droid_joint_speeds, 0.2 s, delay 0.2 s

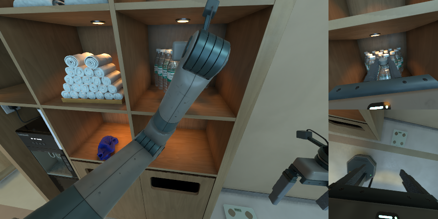R joints -21 114 20 138 -77 72 -125, 384 -385 1073, 0 0 -100, 0 -100 0, 128. L joints 74 -17 -33 112 -24 -106 22, 668 -43 1483, 100 1 0, 1 -100 0, 32. Torso joints 755. Base. Head 6 29. Camera 147 6 1507, 87 9 -48, 10 -99 0

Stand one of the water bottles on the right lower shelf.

[-0.01, 0.01, 0.00, -0.01, 0.00, -0.01, 0.00, 0.00, 0.16, 0.08, -0.14, 0.45, 0.77, -0.30, 0.39, 0.79, 0.001, 0.000, 0.000, 0.00, 0.00, 0.00]
